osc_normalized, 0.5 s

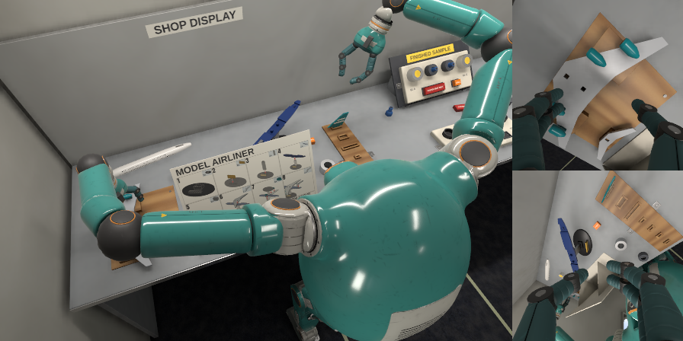R 446 -154 324, -3 42 -91, -79 -56 -24, 26, tips 0 -22 146, 12 20 146, -12 20 147. L 363 632 82, 1 -1 -100, 60 -80 1, 99, tips 0 59 146, 12 -57 147, -12 -58 147. Base. Camera -244 383 930, 58 -18 -80, -34 -94 -3

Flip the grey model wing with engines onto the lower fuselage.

[0.033, 0.647, 0.048, 0.355, -0.201, 0.355, 0.59, 0.000, 0.000, 0.000, 0.000, 0.000, 0.000, 0.000, 0.000, 0.000, -0.047, 0.126, -0.050, -0.004, 0.006, -0.572, -0.57, 0.000, 0.000, 0.000, 0.000, 0.000, 0.000, 0.000, 0.000, 0.000, 0.000, 0.000, 0.000]
